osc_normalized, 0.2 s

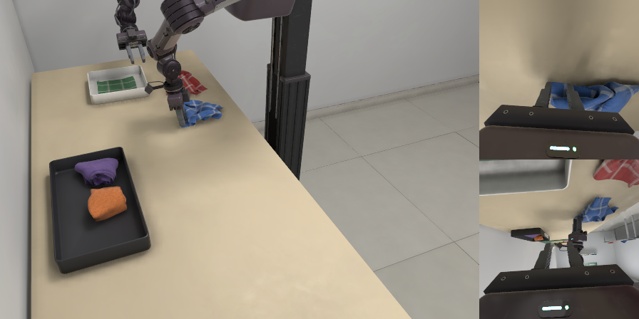R 434 -208 165, 0 87 -50, -100 0 0, 31. L 341 48 18, -13 5 -99, -34 -94 0, 30. Base. Camera 634 1334 803, -30 -74 -60, -93 37 0

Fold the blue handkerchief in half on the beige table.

[0.000, 0.000, 0.000, 0.000, 0.000, 0.000, 0.44, 0.000, 0.004, -0.017, 0.000, 0.000, 0.000, 0.45, 0.000, 0.000, 0.000]
